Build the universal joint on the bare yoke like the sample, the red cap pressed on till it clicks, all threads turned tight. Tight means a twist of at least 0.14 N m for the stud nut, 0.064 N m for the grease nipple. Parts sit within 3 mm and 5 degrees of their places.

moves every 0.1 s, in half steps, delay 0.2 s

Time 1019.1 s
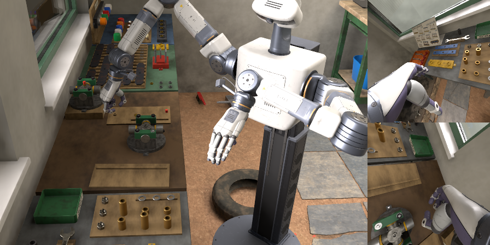C532 R425715623525592529427538443010t517529607i518565608m506544574r490540566l479539559e479607660 L527684506500600500566500575096t515512623i521394624m504394625r487393622l472396602e610647475

R449506484523492484500
R469506492515494489500
R486502497e487520485
Re496508500
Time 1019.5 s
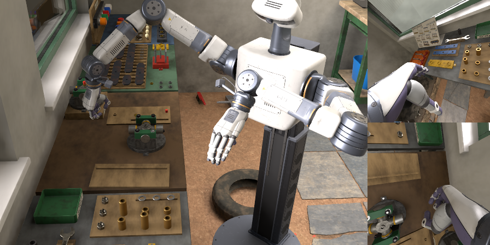C532 R412717620537578550440561448010t517529607i518565608m506544574r490540566l479539559e466619647 L527684506500600500566500575096t515512623i521394624m504394625r487393622l472396602e610647475

hold
hold
R500500500502500500500
hold
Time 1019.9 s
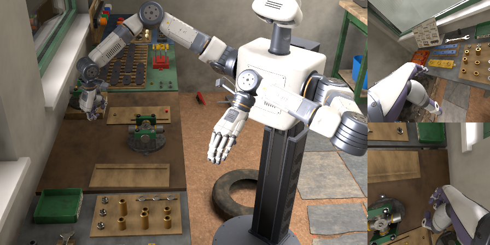C532 R410717620537576553442564449010t517529607i518565608m506544574r490540566l479539559e464621645 L527683507500600500566500575096t515512623i521394624m504394625r487393622l472396602e610647475

R506494504498504500500t500498500i499502500
R515482513496508502500
R530470526494516506500t500498500
R551464542491526509500
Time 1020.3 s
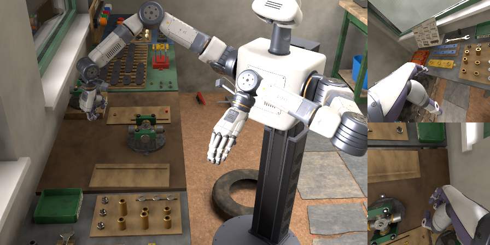C532 R411716620538576552441564450011t517529607i518566608m506544574r490540566l479539559e464621645 L527684506500600500566500575096t515512623i521394624m504394625r487393622l472396602e610647475

R570468556489532511500e567440571
R583480569487536513500e580442578
R591490575489536513500e588452585
R594496575489538515500e595468592
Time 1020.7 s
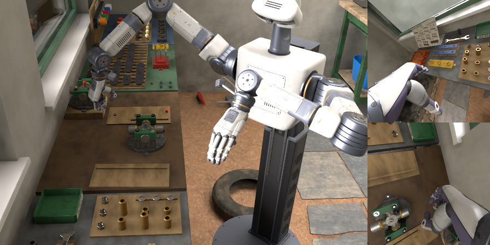C532 R421710628541582541430557457014t517527607i517567608m506544574r490540566l479539559e474611657 L527684506500600500566500575096t515512623i521394624m504394625r487393622l472396602e610647475

R596498576491538515500e605478594
R596498576491538515500e614488589
R596498576493538515500e620494577
R594498575495538518500e627500568
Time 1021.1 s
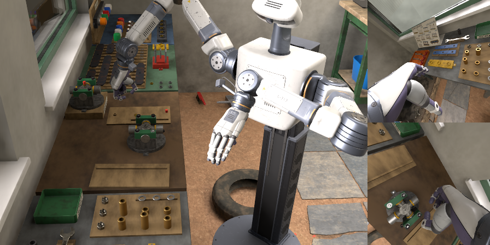C532 R440709643540589522414544474014t517527607i517567608m506544574r490540566l479539559e495603676 L527684506500600500566500575096t515512623i521394624m504394625r487393622l472396602e610647475

R587512569497538518500e616510557
R572532556499538516500e591538563
R551560540499536516500e553568568
R530586526501536518500e507586567
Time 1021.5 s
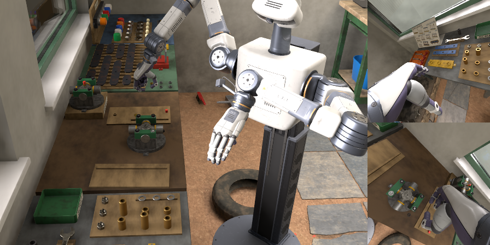C532 R460710658531595507405531498014t517527607i517567608m506544574r490540566l479539559e521603691 L527683506500600500566500575096t515512623i521394624m504394625r487393622l472396602e610647475

R519606515501536518500e475604562
R513612511503538518500e460618555
R513616511505538518500e449626542
R515618511506538521500
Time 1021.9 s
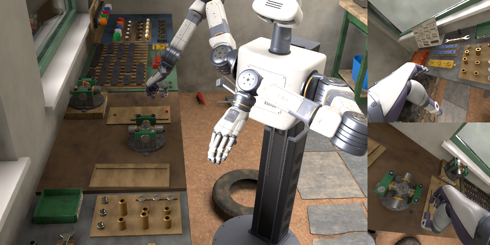C532 R468727664520598499405519524014t517527607i517567608m506544574r490540566l479539559e526621706 L527683506500600500566500575096t515512623i521394624m504394625r487393622l472396602e610647475

R513614509507536519500
R512602507507530515500
R510582507505522510500e410560473
R506554504504514506500e428532472
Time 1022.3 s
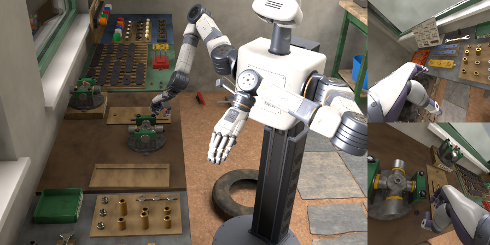C532 R471752666505600498413506549014t517527607i517567608m506544574r490540566l479539559e513647712 L527683506500600500566500575096t515512623i521394624m504394625r487393622l472396602e610647475

R504528502e459516481
R502510502e487506493
Re496498498
hold
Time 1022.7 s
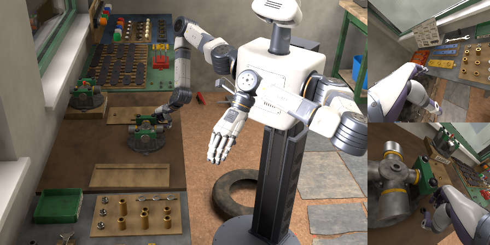C532 R472764667500600500419500559014t517527607i517567608m506544574r490540566l479539559e499655707 L527684506500600500566500575096t515512623i521394624m504394625r487393622l472396602e610647475

hold
hold
hold
hold
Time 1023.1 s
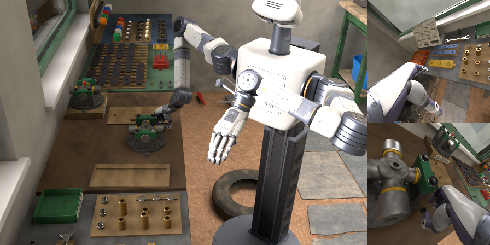C532 R472765667500600500419500559014t517527607i517567608m506544574r490540566l479539559e498655707 L527683506500600500566500575096t515512623i521394624m504394625r487393622l472396602e610647475

hold
hold
hold
R500502500
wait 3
R500512500e479502488
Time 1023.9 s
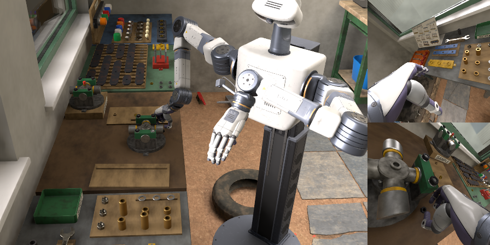C532 R472765667500600500419500559014t517527607i517567608m506544574r490540566l479539559e498655707 L527683506500600500566500575096t515512623i521394624m504394625r487393622l472396602e610647475

R502524500e456504475
R502530500e448508468
R500530498e450510468
R500522500e466510475
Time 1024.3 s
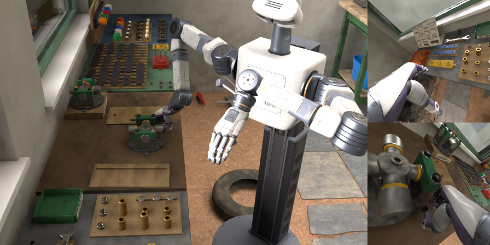C532 R472768667500600500419500559014t517527607i517567608m506544574r490540566l479539559e494656705 L527683506500600500566500575096t515512623i521394624m504394625r487393622l472396602e610647475

R500514500e479508484
R500506500e491506491
Re492502493
hold
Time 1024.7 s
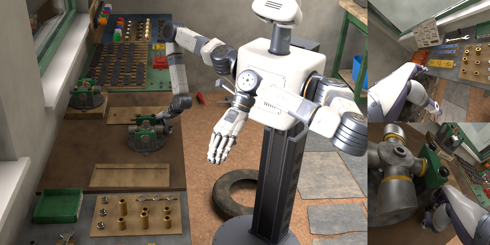C532 R472772667500600500419500559013t517527606i517567607m506544574r490540566l479539559e486657700 L527683506500600500566500575096t515512623i521394624m504394625r487393622l472396602e610648475

hold
Rt500505500i500496501
hold
Ri500495500
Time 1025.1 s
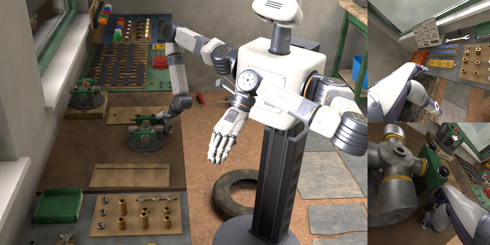C532 R472772667500600500419500559013t517527606i517567607m506544574r490540566l479539559e486657699 L527684506500600500566500575096t515512623i521394624m504394625r487393622l472396602e610647475

Ri500495500
hold
Rt500498500i500500501
Rt500500499i500498499m500500499r500500499
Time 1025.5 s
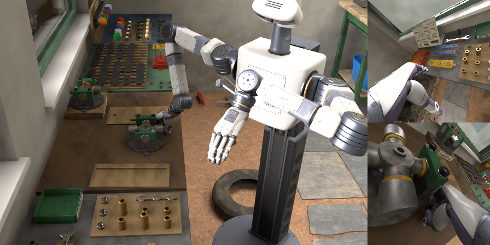C532 R472772667500600500419500559006t517532606i518562607m506544574r490540566l479539559e486657699 L527684506500600500566500575096t515512623i521394624m504394625r487393622l472396602e610647475

Rt501504498i501496498m500500497r500500497l500500498
Rt501506497i501494497l501500497
Rm500500497r500500497
Rt500506498i501493498m500500497r500500497l501500497
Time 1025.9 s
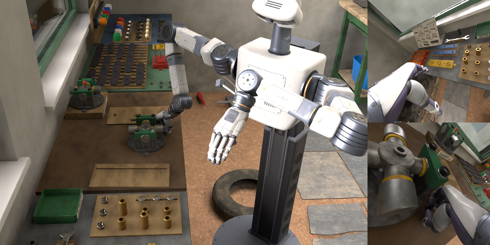C532 R472772667500600500419500559005t518532605i518561606m507544572r490540564l479539558e486657699 L527684506500600500566500575096t515512623i521394624m504394625r487393622l472396602e610647475

Rm500500497
Rm500500497r500500497l500500498
Rm500500497r499500497l500500498
R500500500
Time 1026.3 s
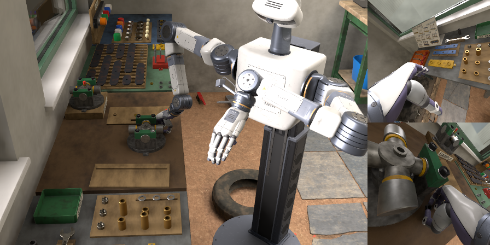C532 R472772667500600500419500559005t518532606i518561607m507544569r491540561l480539555e486657699 L527683506500600500566500575096t515512623i521394624m504394625r487393622l472396602e610647475

R500494500m500500497r500501498l500501498
R500480500500498500500e512482507
R500466500498494500500e527468516
R502450500494484500500m500501498r499501499l500501499e550450526
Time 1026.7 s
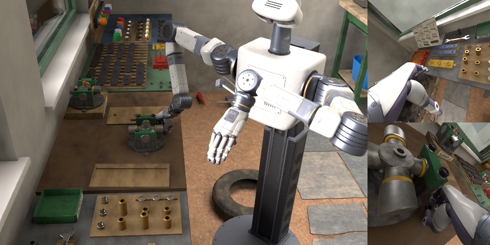C532 R472771667500600500419500559005t518532606i518561608m507544565r490540558l479540552e486657699 L527684506500600500566500575096t515512623i521394624m504394625r487393622l472396602e610647475

R500440502492474501500e573434536
R500434504488462501500e590420531
R500432502484454501500r500502499l500501499
R500432502484452499500
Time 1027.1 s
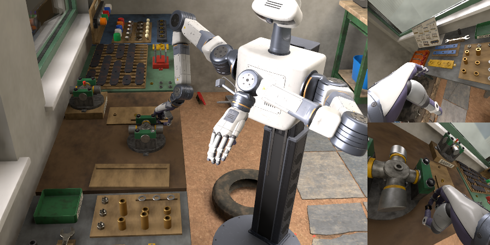C532 R472760667500600496411502546005t518533606i518561608m507545563r490541557l478541551e496647704 L527683506500600500566500575096t515512623i521394624m504394625r487393622l472396602e610647475

R498434502484452497500
R498434502484452497500
R498432502484452495500
R498434502487452493500
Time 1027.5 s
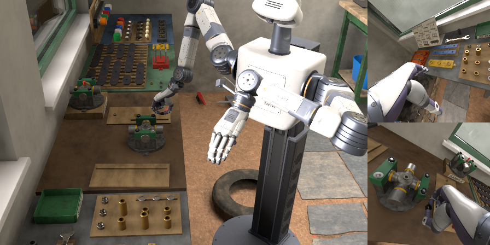C532 R472746667505599486401507512005t518533606i518561608m507545563r490543556l478542551e515628707 L527684506500600500566500575096t515512623i521394624m504394625r487393622l472396602e610647475

R496434502487452493500
R498434502487452489500e541472487
R500434502487452487500e502458472
R498434500487452489500e471446458
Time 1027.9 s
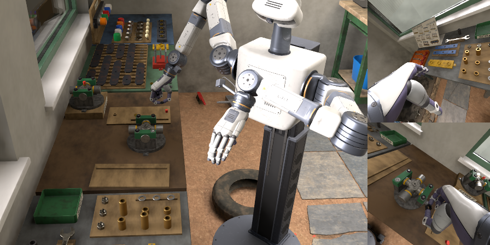C532 R472731667516597480404511476005t518533606i518561608m507545563r490543556l478542551e529617704 L527683506500600500566500575096t515512623i521394624m504394625r487393622l472396602e610647475

R492436493487452489500e459452455
R485446491489454487500e453472464
R477458486491454485500e446490478
R463478479493454485500
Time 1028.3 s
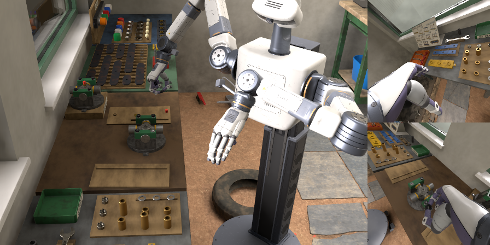C532 R472717667531593481419516443005t518533606i518561608m507545563r490543556l478542551e526607696 L527684506500600500566500575096t515512623i521394624m504394625r487393622l472396602e610647475

R452494472495454486500
R442502465495454486500
R439502461497452484500
R439502461499452484500
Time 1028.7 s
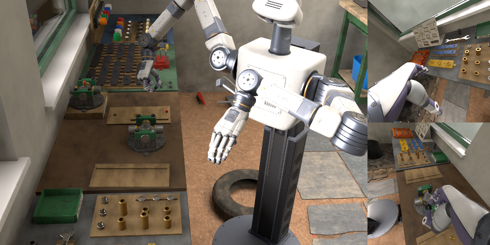C532 R464712663546588490445520419005t518533606i518561608m507545563r490543556l478542551e511608692 L527683507500600500566500575096t515512623i521394624m504394625r487393622l472396602e610647475

R441502463499452484500
R441502463501452486500
R441502461503454486500i501492496
R445502464503456486500
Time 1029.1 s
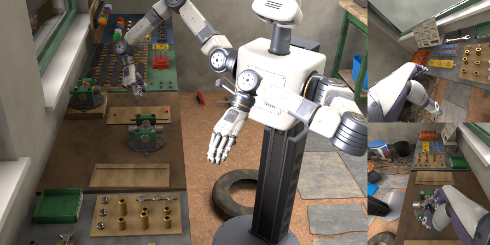C532 R451713655556582508480524405005t518533606i518561608m507545563r490543556l478542551e491618687 L527684506500600500566500575096t515512623i521394624m504394625r487393622l472396602e610647475

R448502466503458488500e437588481
R458500471505466490500e447580480
R468500477505472492500e460560475
R473500480502476494500
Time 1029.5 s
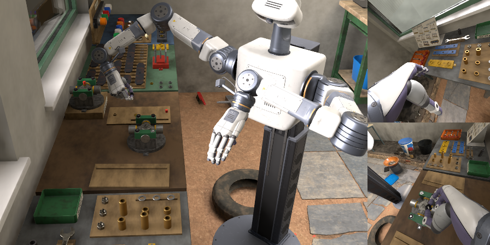C532 R439713649558576529513526404005t518532606i518560608m507545563r490543556l478542551e475634682 L527683506500600500566500575096t515512623i521394624m504394625r487393622l472396602e610647475

R475498484502478496500
R475502484504478494500
R475512482507472492500e460486415
R478522478507466492500e456486396
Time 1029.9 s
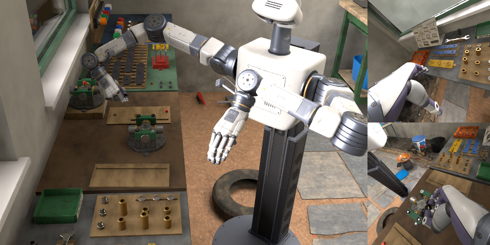C532 R433713646555572541530528409005t518532606i518560608m507545563r490543556l478542551e467645676 L527683506500600500566500575096t515512623i521394624m504394625r487393622l472396602e610647475

R483534481509462493500e462496397
R495550488509460493500
R500552494509462493500
R502540500506472494500
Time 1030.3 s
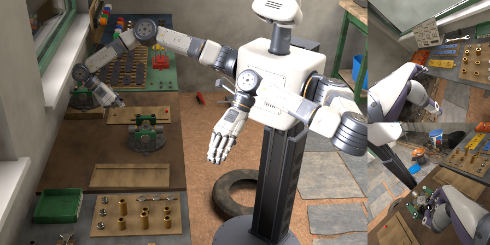C532 R429718643547566558554531422005t518532606i518560608m507545563r490543556l478542551e459643657 L527683506500600500566500575096t515512623i521394624m504394625r487393622l472396602e610647475

R502522500504484496500
R502510500
hold
hold
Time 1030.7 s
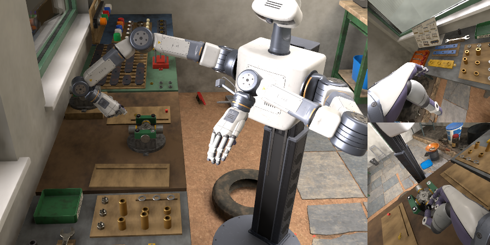C532 R429725643538562569568531434005t518532606i518560608m507545563r490543556l478542551e455647646 L527684506500600500566500575096t515512623i521394624m504394625r487393622l472396602e610647475

hold
hold
R498498500
hold
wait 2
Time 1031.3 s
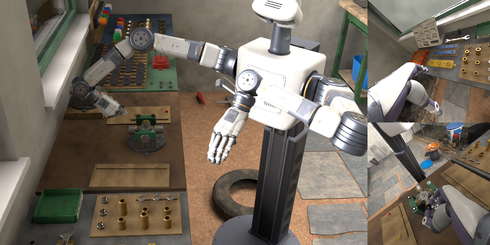C532 R429725643538562568568531434005t518532606i518560608m507545563r490543556l478542551e455647645 L527683506500600500566500575096t515512623i521394624m504394625r487393622l472396602e610647475

R508502499494496504500
R521506494487492507500
R535512489479488512500
R547516484469484514500
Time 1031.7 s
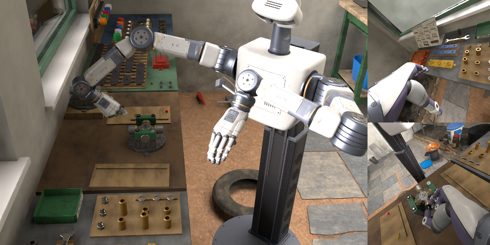C532 R430726642536565567569530434005t518532606i518560608m507545563r490543556l478542551e455646647 L527684506500600500566500575096t515512623i521394624m504394625r487393622l472396602e610647475

R556518480465482515500
R558520480463480515500
R558520478459480513500
R558522478457478511500e537504571
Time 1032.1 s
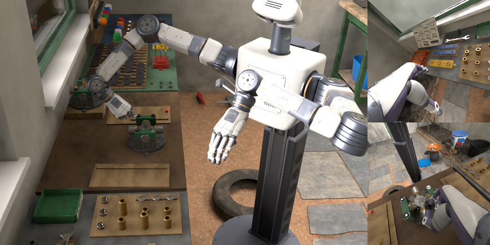C532 R440730638521581555574524437005t518532606i518560608m507545563r490543556l478542551e461641661 L527683506500600500566500575096t515512623i521394624m504394625r487393622l472396602e610647475

R556522478459478511500e532490549
R556520480459480509500e529482536
R556522480459482507500e528484532
R551524484461482505500
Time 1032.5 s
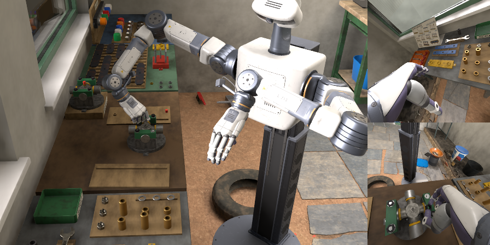C532 R451735633506595530582512444005t518532606i518560608m507545563r490543556l478542551e469641677 L527684506500600500566500575096t515512623i521394624m504394625r487393622l472396602e610647475

R541526487468484504500
R531526490476488502500
R519522493486494501500
R506514496494498500500
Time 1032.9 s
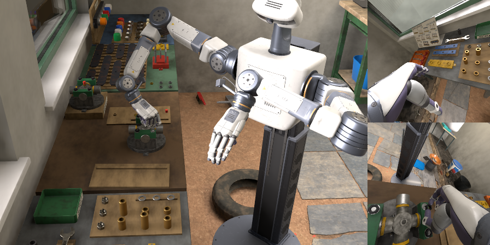C532 R461741628500600504588502453005t518532606i518560608m507545563r490543556l478542551e473639682 L527683506500600500566500575096t515512623i521394624m504394625r487393622l472396602e610647475

R500506500
hold
R500500500
hold
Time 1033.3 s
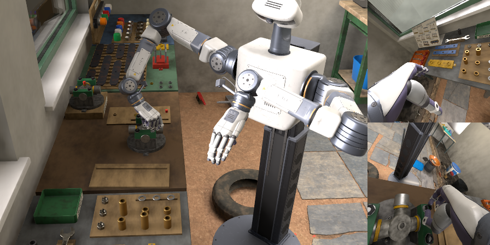C532 R463743628500600500589500455005t518532606i518560608m507545563r490543556l478542551e473641683 L527683506500600500566500575096t515512623i521394624m504394625r487393622l472396602e610647475

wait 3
R500504502500500498500
R500506502
R500506500500500498500
R500506500
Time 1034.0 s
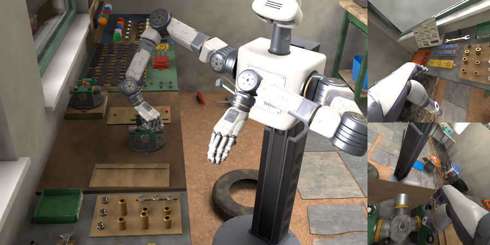C532 R463744628501600500589499455005t518532606i518560608m507545563r490543556l478542551e473641683 L527683506500600500566500575096t515512623i521394624m504394625r487393622l472396602e610647475

hold
hold
R500504500500540500500
R498504500500580500500
